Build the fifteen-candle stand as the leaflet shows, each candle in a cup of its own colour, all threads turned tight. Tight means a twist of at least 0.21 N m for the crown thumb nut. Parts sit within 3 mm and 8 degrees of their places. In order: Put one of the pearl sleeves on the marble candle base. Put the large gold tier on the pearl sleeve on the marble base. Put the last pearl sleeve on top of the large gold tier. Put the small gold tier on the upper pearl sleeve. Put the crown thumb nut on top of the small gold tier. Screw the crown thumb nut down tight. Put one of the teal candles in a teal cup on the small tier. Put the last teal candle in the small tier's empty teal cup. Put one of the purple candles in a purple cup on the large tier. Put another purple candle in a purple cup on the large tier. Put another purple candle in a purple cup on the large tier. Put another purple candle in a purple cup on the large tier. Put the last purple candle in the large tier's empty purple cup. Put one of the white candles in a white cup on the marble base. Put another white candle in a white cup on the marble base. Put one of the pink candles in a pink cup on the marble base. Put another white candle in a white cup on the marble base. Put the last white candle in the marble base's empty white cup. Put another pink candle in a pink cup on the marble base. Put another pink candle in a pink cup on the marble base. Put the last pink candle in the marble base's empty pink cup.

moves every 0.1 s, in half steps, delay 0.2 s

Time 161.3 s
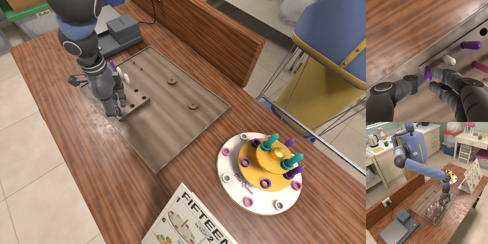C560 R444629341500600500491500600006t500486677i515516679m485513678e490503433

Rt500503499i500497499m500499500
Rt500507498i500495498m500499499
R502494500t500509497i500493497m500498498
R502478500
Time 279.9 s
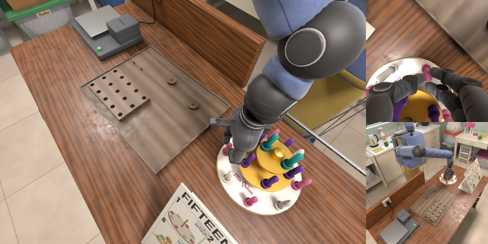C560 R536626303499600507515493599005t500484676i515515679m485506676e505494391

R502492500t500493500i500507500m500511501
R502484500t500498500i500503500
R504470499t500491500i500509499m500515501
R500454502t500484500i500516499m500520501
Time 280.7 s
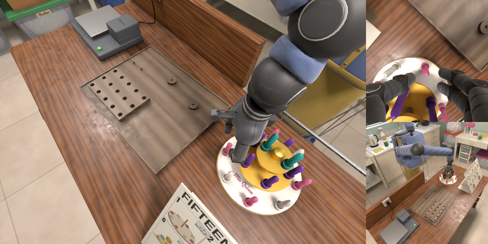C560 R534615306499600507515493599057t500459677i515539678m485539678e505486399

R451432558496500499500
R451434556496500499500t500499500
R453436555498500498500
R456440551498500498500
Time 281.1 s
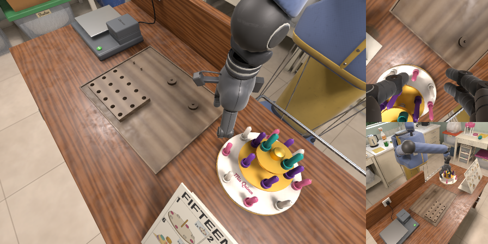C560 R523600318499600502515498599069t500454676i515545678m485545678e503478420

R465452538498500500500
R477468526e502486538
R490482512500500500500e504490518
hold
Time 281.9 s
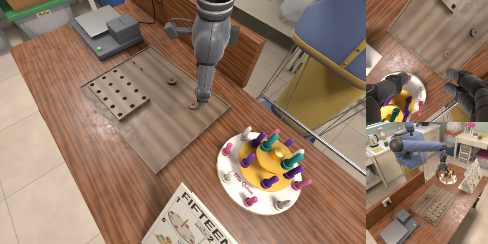C560 R513588329500600500515500599070t500453676i515545678m485545678e504473434

hold
hold
hold
hold
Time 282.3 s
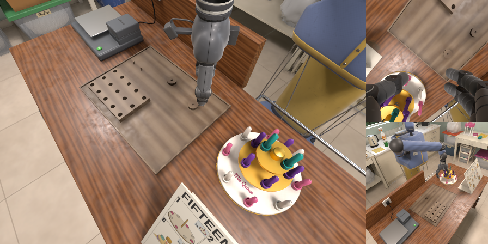C560 R513588329500600500515500599070t500453676i515545678m485545678e503473434

hold
hold
hold
hold
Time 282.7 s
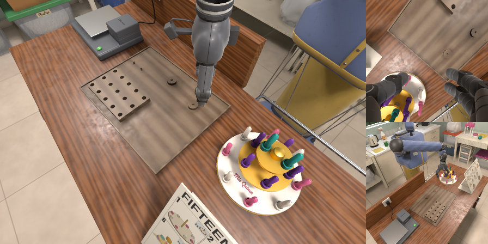C560 R513588329500600500515500599070t500453676i515545678m485545678e503473434

done
